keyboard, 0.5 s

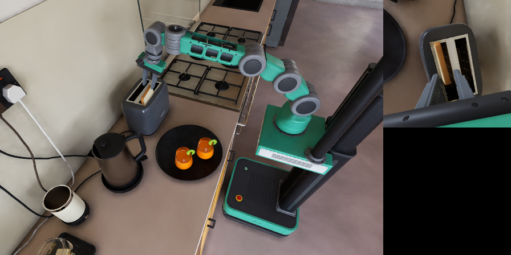R -201 653 800, -26 96 8, -90 -27 33, 30. Camera 913, 0 77 64, 100 0 0

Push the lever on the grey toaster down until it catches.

> d1 r4 w2
